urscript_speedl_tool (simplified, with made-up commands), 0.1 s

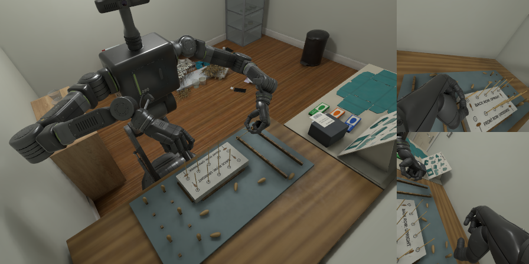R -113 580 465, 24 94 -23, 93 -29 -22, 19, tips 16 23 106, 17 70 107, 6 44 74, -10 40 66, -21 39 59. L 135 723 668, -73 58 -35, -49 -10 87, 0, tips 18 -39 106, 19 -52 108, 7 -44 64, -10 -41 58, -22 -41 52. Base. Camera 878, -7 72 69, 100 10 0

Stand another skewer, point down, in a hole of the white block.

right: speedl(in_tool([0.000, 0.000, 0.000, 0.00, 0.00, 0.00]), a=5)
right: rq_move(203)
right: set_thumb([0.000, 0.000, 0.000])
right: set_index([0.000, 0.000, 0.000])
right: set_middle([0.000, 0.000, 0.000])
right: set_ring([0.000, 0.000, 0.000])
right: set_little([0.000, 0.000, 0.000])
left: speedl(in_tool([0.045, -0.040, 0.015, 0.02, 0.68, 0.07]), a=5)
left: rq_move(255)
left: set_thumb([0.000, 0.000, 0.000])
left: set_index([0.000, 0.000, 0.000])
left: set_middle([0.000, 0.000, 0.000])
left: set_ring([0.000, 0.000, 0.000])
left: set_little([0.000, 0.000, 0.000])
set_base([0.000, 0.000, 0.00])
